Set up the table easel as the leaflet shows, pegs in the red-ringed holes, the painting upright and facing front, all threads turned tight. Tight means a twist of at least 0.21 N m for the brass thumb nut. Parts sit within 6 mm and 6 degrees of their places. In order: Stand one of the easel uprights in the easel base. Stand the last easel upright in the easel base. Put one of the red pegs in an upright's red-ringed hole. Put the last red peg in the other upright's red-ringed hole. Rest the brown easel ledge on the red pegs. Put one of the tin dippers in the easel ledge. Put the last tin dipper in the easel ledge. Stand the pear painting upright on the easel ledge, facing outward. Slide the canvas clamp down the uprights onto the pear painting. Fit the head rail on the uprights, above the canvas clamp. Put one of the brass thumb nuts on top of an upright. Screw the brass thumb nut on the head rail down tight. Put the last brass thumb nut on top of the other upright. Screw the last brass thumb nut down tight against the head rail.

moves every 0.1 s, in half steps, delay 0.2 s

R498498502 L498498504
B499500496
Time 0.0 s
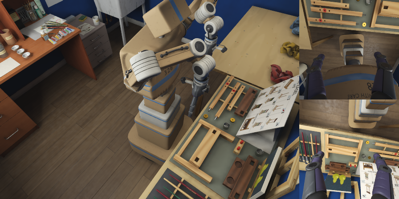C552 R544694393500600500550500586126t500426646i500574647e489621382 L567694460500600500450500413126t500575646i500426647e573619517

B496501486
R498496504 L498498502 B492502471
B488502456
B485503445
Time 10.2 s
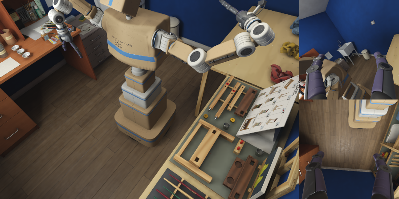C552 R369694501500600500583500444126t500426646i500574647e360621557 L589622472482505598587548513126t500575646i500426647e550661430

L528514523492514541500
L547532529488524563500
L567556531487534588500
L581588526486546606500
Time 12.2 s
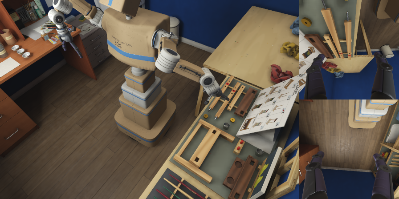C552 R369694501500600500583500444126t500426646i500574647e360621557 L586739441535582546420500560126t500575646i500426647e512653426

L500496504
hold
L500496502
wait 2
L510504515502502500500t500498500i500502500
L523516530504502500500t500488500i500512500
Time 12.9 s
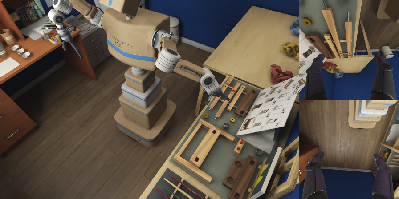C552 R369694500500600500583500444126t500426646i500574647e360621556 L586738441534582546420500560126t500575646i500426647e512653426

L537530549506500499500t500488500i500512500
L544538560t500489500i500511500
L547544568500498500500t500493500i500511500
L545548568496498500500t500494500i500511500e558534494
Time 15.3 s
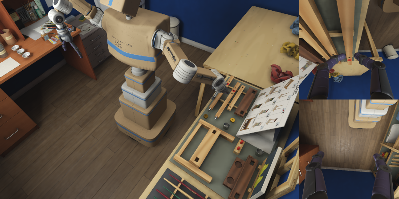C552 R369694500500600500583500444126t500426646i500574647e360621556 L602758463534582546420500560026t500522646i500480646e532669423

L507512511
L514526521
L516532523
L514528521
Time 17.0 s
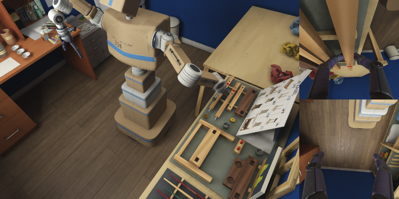C552 R369694500500600500583500444126t500426646i500574647e360621556 L606767469535582546421500561017t500516645i500483646e538676423

L492448483492494497500
L486450463483488494500e476448500
L479456448477482490500e474444505
L478464436471478487500
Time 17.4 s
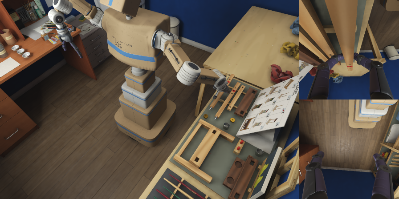C552 R369694501500600500583500444126t500426646i500574647e360621556 L605759466535583543419504559017t500516645i500483646e535669423

L475468432471476487500
L475468430471476487500
L475468432471476487500
L475468432469476487500
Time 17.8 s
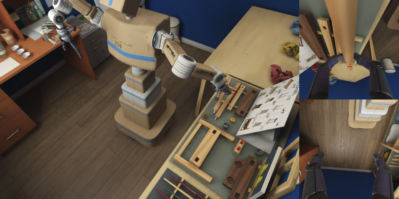C552 R369694500500600500583500444126t500426646i500574647e360621556 L601753454536587534413519545017t500516645i500483646e530661424

L475468434469478487500e465460512
L475466434469478489500
L473462434469478491500
L474458436469478493500
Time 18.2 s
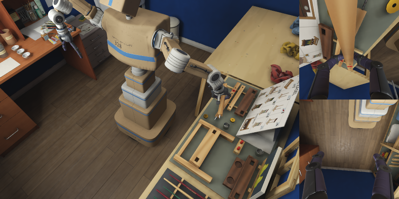C552 R369694500500600500583500444126t500426646i500574647e360621556 L596747437541589519409537522017t500516645i500483646e520650426

L474454436467478493500
L476450438465478495500
L474448438466478497500e479456528
L474448442466478499500
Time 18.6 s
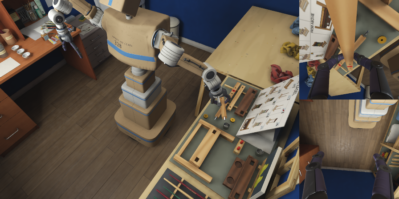C552 R369694500500600500583500444126t500426646i500574647e360621556 L590739423543590506410544498017t500516645i500483646e513643430

L477448446466480499500
L481446450466480499500
L481448452466480499500
L484450455466480499500
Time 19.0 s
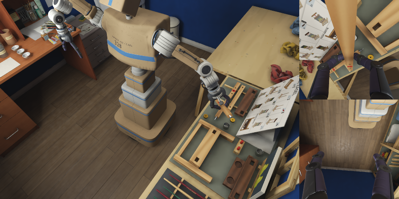C552 R369694501500600500583500444126t500426646i500574647e360621556 L586730411544589492412541476017t500516645i500483646e511636435

L488454461466480499500
L490454465466478499500
L493452467466478499500e486482521
L495454470468480499500
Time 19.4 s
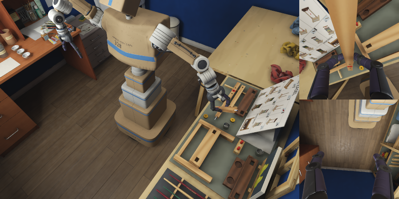C552 R369694500500600500583500444126t500426646i500574647e360621556 L583720401547586478417534455017t500516645i500483646e507631440

L495456472466480499500
L495456472466478499500
L495456470466478499500
L495460472468480499500
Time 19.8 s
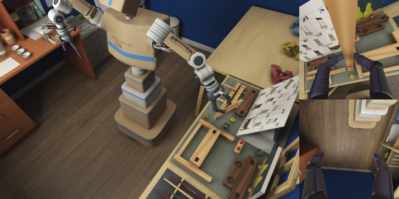C552 R369694501500600500583500444126t500426646i500574647e360621556 L582711394551579466426520436017t500516645i500483646e504628444

L494486479472482499500
L493518487478486500500
L493532495486492499500e492522481
L496528502
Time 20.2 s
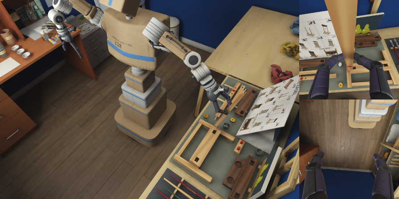C552 R369694501500600500583500444126t500426646i500574647e360621556 L581704388557570457437505423017t500516645i500483646e499628445

L498516504
hold
hold
hold
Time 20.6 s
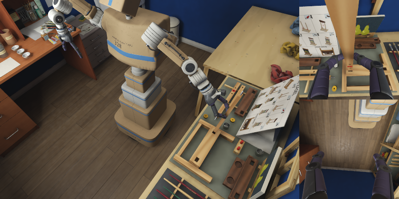C552 R369694500500600500583500444126t500426646i500574647e360621557 L580711387559567455440500420017t500516645i500483646e499632442

hold
L498508502502500500500
L496518502502498500500
L496522502502498500500i500545470
L496518502
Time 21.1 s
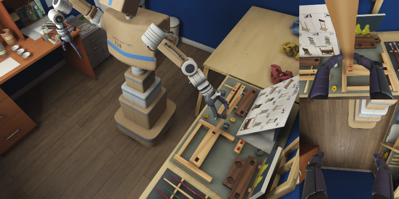C552 R369694501500600500583500444126t500426646i500574647e360621556 L580712387559567456440501420017t500516645i500483646e499632441

L496518504
L497520506
L497530506
L495538507
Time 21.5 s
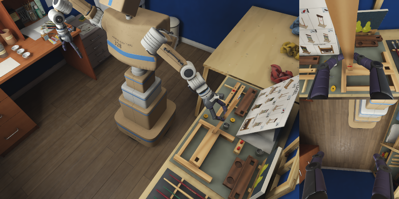C552 R369694501500600500583500444126t500426646i500574647e360621556 L580717387560567456440501420017t500516645i500483646e498635439

L495536507
L496524504
L498512504
hold
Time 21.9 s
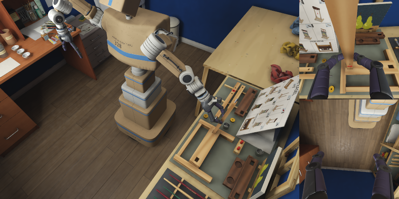C552 R369694500500600500583500444126t500426646i500574647e360621557 L579725387560567457440501420017t500516645i500483646e497642435

hold
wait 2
L500500502t500484493i500526488
L500500502502500500500t500501500i500501500
Lt500502500i500498500
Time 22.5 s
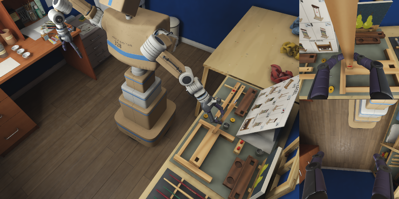C552 R368694501500600500583500444126t500426646i500574647e360621556 L579725387560567456440501420017t500516645i500483646e497642434

L498500502500498500500t500504500i500496500
Lt500504500i500496500
L498494504t500503500
L491486511500502500500t500502500e497486510
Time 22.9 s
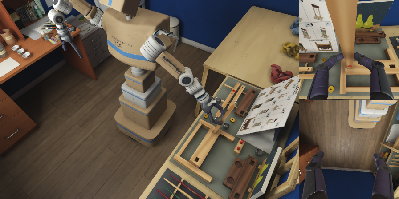C552 R369694500500600500583500444126t500426646i500574647e360621556 L579726387560567457441502419025t500521645i500479646e496642434

L483476516t500502500i500498500
L476468520
L472464523t500502501
L476468520
